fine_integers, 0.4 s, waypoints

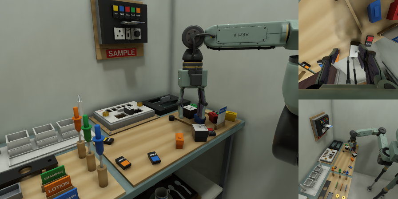R 582 -99 97, -10 5 -99, -45 -89 0, 57. Base. Camera 174 327 343, 80 -50 -32, -54 -84 -1
58218,-9866,9685,-30214,7228,1679,5716,0,0,0

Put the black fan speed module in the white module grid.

55197,-11422,9104,-29816,8318,2066,5716,-3,1,1
